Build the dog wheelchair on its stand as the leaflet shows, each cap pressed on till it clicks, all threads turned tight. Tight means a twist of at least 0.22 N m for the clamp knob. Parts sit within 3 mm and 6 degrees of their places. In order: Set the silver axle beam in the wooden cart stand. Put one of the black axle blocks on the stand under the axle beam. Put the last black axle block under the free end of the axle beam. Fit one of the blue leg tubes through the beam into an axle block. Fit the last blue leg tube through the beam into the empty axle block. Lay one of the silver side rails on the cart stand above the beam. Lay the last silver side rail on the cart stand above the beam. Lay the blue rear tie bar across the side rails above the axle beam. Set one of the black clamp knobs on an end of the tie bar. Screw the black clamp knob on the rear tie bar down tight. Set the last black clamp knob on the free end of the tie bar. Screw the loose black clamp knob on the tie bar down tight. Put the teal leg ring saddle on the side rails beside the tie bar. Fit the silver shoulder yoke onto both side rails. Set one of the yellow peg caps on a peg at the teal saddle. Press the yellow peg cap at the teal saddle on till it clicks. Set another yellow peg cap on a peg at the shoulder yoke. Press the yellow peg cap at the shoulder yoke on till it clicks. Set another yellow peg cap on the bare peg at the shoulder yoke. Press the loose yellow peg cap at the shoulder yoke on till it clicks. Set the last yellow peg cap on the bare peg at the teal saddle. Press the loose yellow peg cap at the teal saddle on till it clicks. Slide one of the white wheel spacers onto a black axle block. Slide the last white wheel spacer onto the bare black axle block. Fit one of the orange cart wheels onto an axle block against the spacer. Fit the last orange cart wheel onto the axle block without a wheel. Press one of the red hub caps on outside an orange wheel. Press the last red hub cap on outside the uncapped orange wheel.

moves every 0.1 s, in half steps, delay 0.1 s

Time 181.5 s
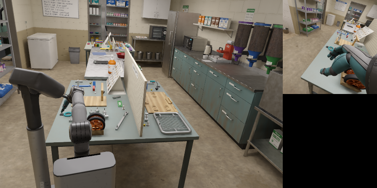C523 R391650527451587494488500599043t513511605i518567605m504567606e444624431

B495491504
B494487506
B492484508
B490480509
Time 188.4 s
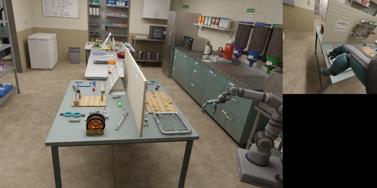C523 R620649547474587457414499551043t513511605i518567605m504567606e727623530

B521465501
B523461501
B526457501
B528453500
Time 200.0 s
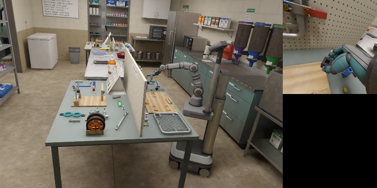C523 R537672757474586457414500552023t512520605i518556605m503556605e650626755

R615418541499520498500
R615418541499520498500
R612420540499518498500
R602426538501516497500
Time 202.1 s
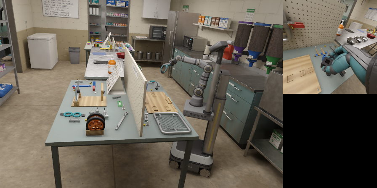C523 R570648768466587463427500568023t512520605i518556605m503556605e680624746

B483510485
B479513482
B476515479
B473517477
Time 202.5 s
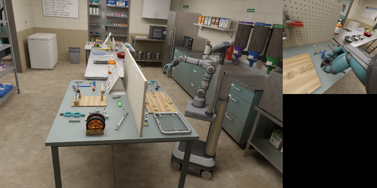C523 R579648766464587465431500572023t512520605i518556605m503556605e687624738

B471518474
B468520471
B464522468
B461525465
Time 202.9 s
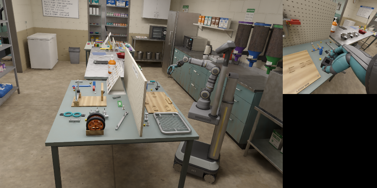C523 R589648764462587468436500577023t512520605i518556605m503556605e694624729

B458527463
B456528461
B454529459
B452531456
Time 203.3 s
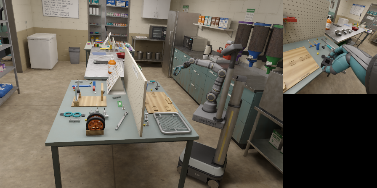C523 R607648757458587473446500584023t512520605i518556605m503556605e708624707

B449533454
B447535452
B445536450
B443537449
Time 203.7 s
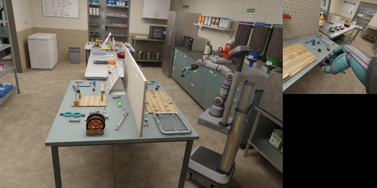C523 R625648746455587479458500591023t512520605i518556605m503556605e719624684

B441538448
B440540446
B439541444
B438541443
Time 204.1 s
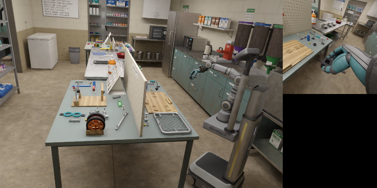C523 R644648732452587486473500596023t512520605i518556605m503556605e727624655

B436542443
B435543442
B435543441
Rt500515496i500491497m500495499 B435543441
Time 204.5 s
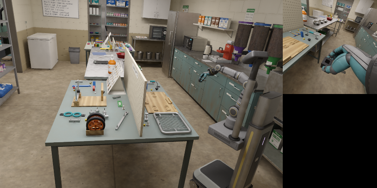C523 R660648715450587494487500599023t512520605i518556605m503556605e730624632

B434544441
B434544440
B434544440
B434544440
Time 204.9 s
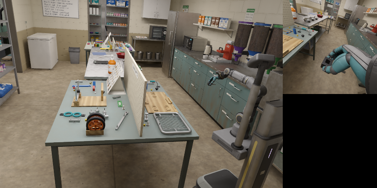C523 R677648691450587503507500600023t511520605i518556605m503556606e729624591

R499500503 B434544441
B435543441
Rt502515496 B436543442
B438544440
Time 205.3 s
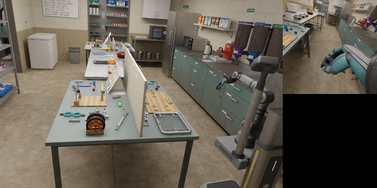C523 R690649670450586511524502597023t511520605i518556605m503556606e721624559

B438543443
B438541445
B440539447
B442537448
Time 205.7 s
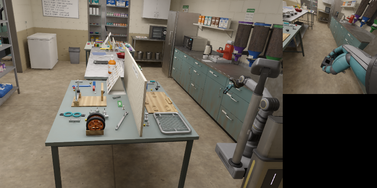C523 R693648643454587520539500592023t512520604i518556605m503556606e709624530

B444536449
B445535451
B447534453
Rt503515496 B448533454
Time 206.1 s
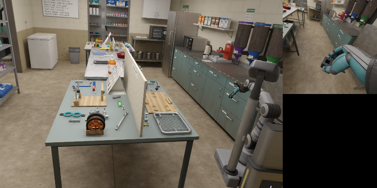C523 R696648625456586525551501586023t512520604i518556605m503556606e698624512

B451532456
B453530458
B457528461
B459526463
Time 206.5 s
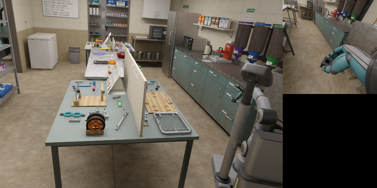C523 R694648602461587531562500578023t513520605i518556605m503556606e680624491

B461524466
B464522468
B467521471
B470519473
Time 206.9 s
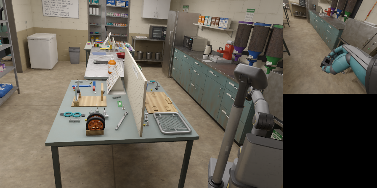C523 R692648589464587534569500573023t513520605i518556605m503556606e670624480

B473517476
B477514479
B480512483
B483510485
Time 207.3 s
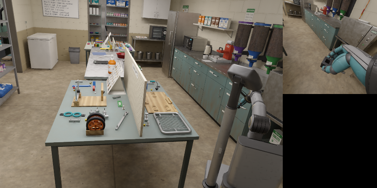C523 R689648578466587537574500567023t513520605i518556605m503556606e658624470

B487509488
B490506491
B494504495
B497502497
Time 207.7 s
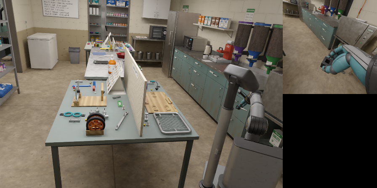C523 R688648574467587538576500565023t513520605i518556605m503556606e654624467

B498501499
Rt501515496i499490497m501494497 B497503499
B495506499
B493509498
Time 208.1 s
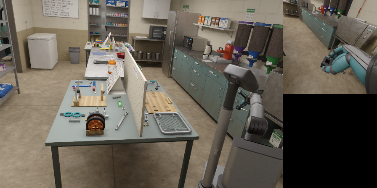C523 R687648574467587538576500565023t513520605i518556605m504556605e652624467

B490511497
B488513496
B485516496
B483519495
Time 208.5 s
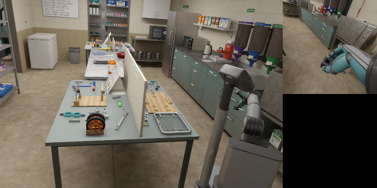C523 R681648571468587538577500564023t513520605i518556605m504556605e645624464

B481522494
B478526494
B475528493
B474529492
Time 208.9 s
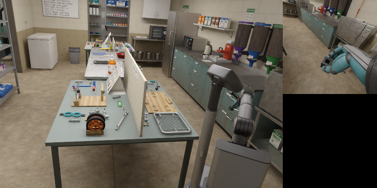C523 R671648567469587539578500563023t513520605i518556605m504556605e637624463

B473530491
B471532491
B469534490
B467537490
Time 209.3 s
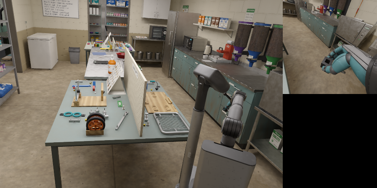C523 R657648561469587540579500561023t513520605i518556605m504556605e621623459

B465540490
B464542489
B462544488
B460546488
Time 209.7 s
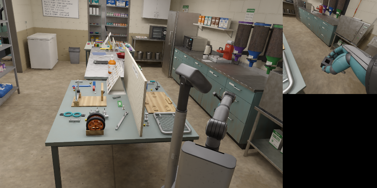C523 R637648554471587541581500558023t513520605i518556605m504556605e594623452

B458548488
B458549488
B456550487
B454552486
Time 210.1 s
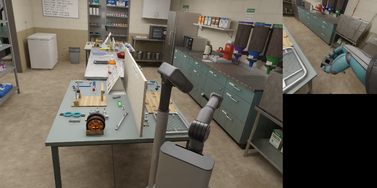C523 R614648547472587542583500555023t513520605i518556605m504556605e567624445

B453553485
B452555485
B451556486
B451557485
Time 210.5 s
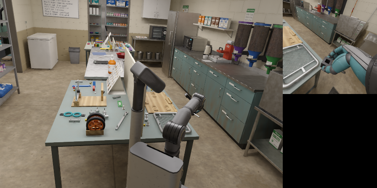C523 R589648539474587543586500552023t513520605i518556605m504556605e537624439

B450557485
B449558484
B448559484
B448559484
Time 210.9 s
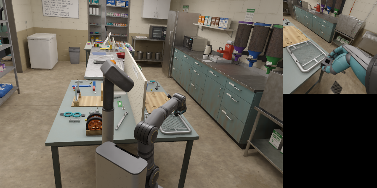C523 R561648533476587544588500548023t513520605i518556605m504556605e505624435

B448559485
B448560485
Rt500515496m500495499 B448561484
B448560484
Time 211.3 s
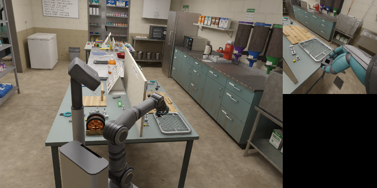C523 R536648528478587545590500544023t513520605i518556605m504556605e480624433

B448560484
B448560484
B448560484
B448559484
